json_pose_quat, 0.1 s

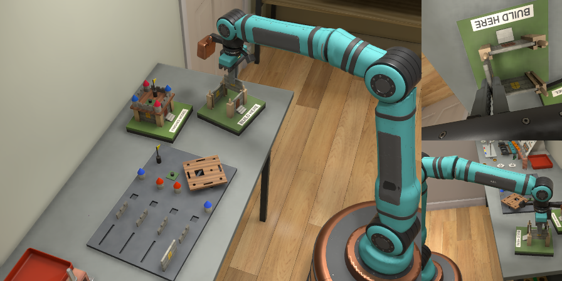R 623 -386 118, 0 0 -100, 47 88 0, 5. Camera 491 995 1214, 11 -69 -71, -99 -12 -4
{"arm": {"position": [0.623, -0.386, 0.118], "rotation": [0.002, 0.244, 0.970, 0.002], "gripper": 0.005}}

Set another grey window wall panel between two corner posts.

{"arm": {"position": [0.623, -0.385, 0.090], "gripper": 0.000}}
